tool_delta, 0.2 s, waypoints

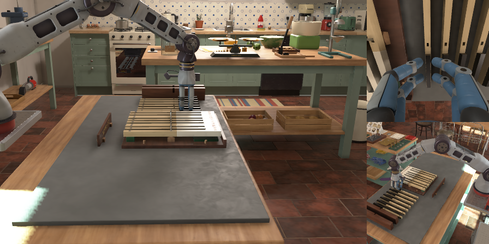R 15 406 1468, -1 100 0, -4 0 100, 16, tips 18 -16 147, 18 16 147, -18 16 146, -18 -16 147. Base. Camera 1286, 0 31 95, 100 -1 0

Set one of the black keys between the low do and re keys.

R500500514500500500500t500500500i500500500m500499500r500500499 B500500500
